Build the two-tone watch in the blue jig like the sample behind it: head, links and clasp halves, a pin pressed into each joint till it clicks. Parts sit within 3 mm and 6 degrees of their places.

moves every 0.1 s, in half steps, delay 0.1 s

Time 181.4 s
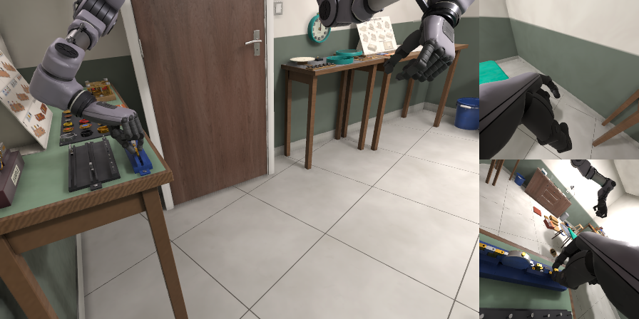C528 R433573410522597491597479515000t515539624i521556625m505543572r489540564l473537558e399497480 L580536395437577508503493600032t515486609i524421611m505457574r489460566l473462559e578504488

hold
R500506500
R500510500
Rt500501500i500499500
Rt500499500i500501500
Rt500498501
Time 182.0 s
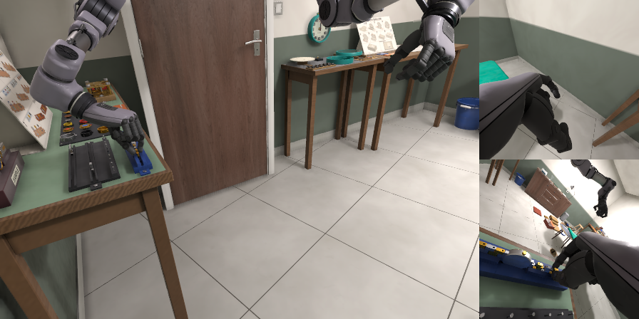C528 R433574410522597491597479515000t515540624i521556626m505543572r489540564l473537558e400498480 L580536395437577508503493600032t515486609i524421611m505457574r489460566l473462559e578504488

Rt500497500
Ri500501500
Rt500494501i500503500
Rt500493501
Rt500493501i500501500
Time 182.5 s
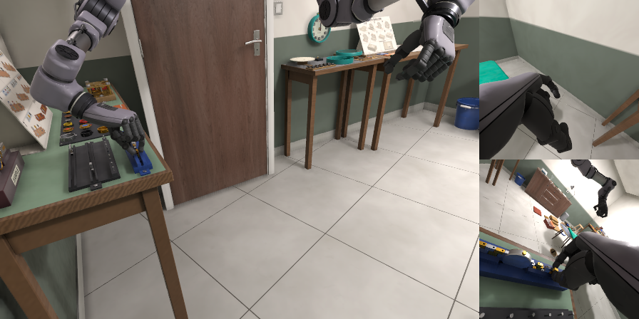C528 R433574410522597491597480515000t515539623i521558626m505543572r489540564l473537558e400498480 L580536395437577508503493600032t515486609i524421611m505457574r489460566l473462559e578504488

Rt500492501
R499502502
R498486499t500497501m500500501r500500501
R492468497t500501500i500501500l500500501
R469470488499500502500m500500502r500500501
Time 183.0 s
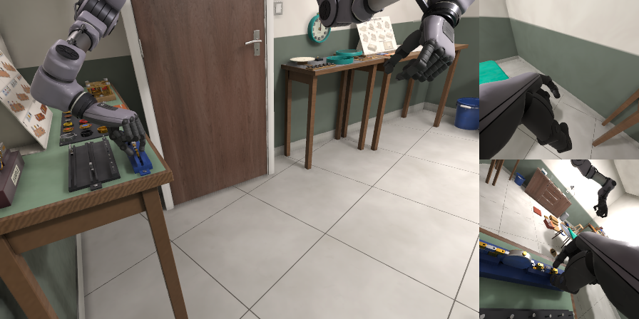C528 R433573410522597491597479515005t515531624i522559626m505543572r489540564l473537558e399497480 L580536395437577508503493600032t515486609i524421611m505457574r489460566l473462559e578504488

R448484477499502504500r500500501l500500501
R432494467498502506500l500500501
R424498464497502508500
R428500467497502508500
R434506471498502506500
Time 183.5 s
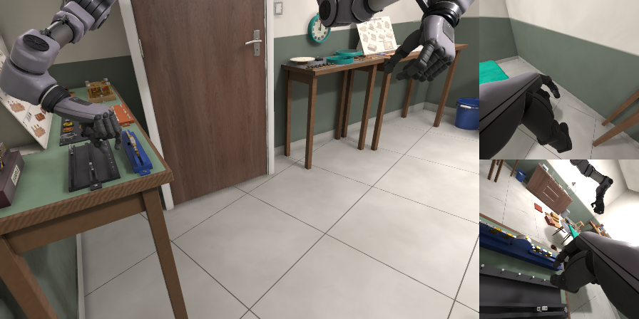C528 R418569403518598489598484514005t515532624i522560626m505543574r489540566l473537559e397492473 L580536395437577508503493600032t515486609i524421611m505457574r489460566l473462559e578504488

R457516481499502504500
R482526491
R497532498
R498530499
R500518500
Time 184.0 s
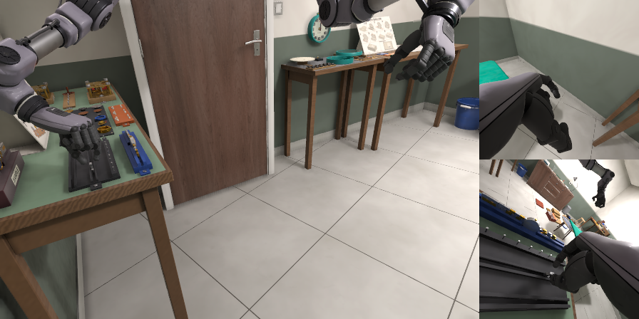C528 R409574399515598488598486513005t515532624i522560626m505543574r489540566l473537560e404493464 L580536395437577508503493600032t515486609i524421611m505457574r489460566l473462559e578504488

hold
R500502500
hold
hold
hold
